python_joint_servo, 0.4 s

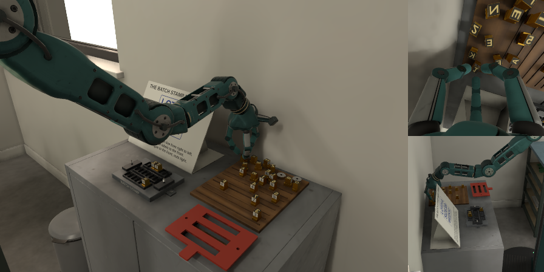R joints -15 41 59 -11 -57 -165, 667 142 953, 8 1 -100, -100 -5 -8, 23, tips 0 -20 153, 17 10 152, -16 10 152. Torso joints 763. Base. Camera 89 -520 1426, 49 76 -43, 84 -54 0
arm.servo_j([-0.269, 0.721, 1.030, -0.185, -0.989, -2.879])
arm.gripper.move(0.023)
arm.move_thumb(0.000, -0.020, 0.153)
arm.move_index(0.017, 0.010, 0.152)
arm.move_middle(-0.016, 0.010, 0.152)
torso.move(0.763)
base.move(0.000, 0.000, 0.000)

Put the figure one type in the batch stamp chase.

arm.servo_j([-0.271, 0.722, 1.011, -0.190, -0.971, -2.872])
arm.move_thumb(0.000, -0.020, 0.152)
arm.move_middle(-0.017, 0.009, 0.152)
